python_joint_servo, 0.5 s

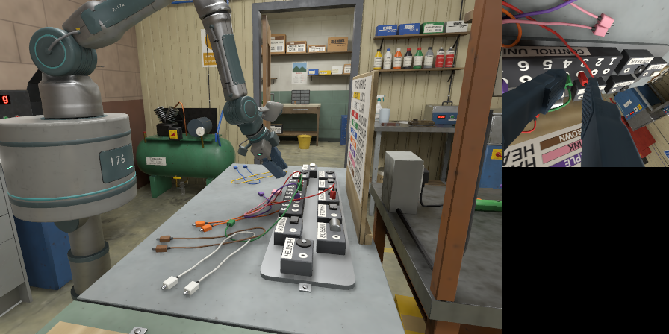R joints -11 56 110 129 29 -110, 616 207 983, 42 47 -78, -3 86 51, 25. Torso joints 411. Base. Camera 735 -749 1237, -22 94 -25, 97 22 -2
arm.servo_j([-0.186, 0.975, 1.927, 2.246, 0.512, -1.919])
arm.gripper.move(0.025)
torso.move(0.411)
base.move(0.000, 0.000, 0.000)

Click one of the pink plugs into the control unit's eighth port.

arm.servo_j([-0.162, 1.024, 1.924, 2.072, 0.641, -0.861])
